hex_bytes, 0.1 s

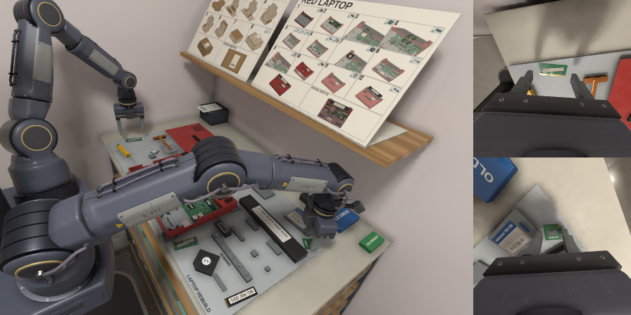R 278 593 495, 1 100 2, 5 2 -100, 40. L -398 569 995, 0 100 0, 92 0 40, 77. Base. Camera 620, 5 55 83, 100 -10 0

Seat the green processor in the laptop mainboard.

800800800800800800AAE8008008008008008004CD800800800
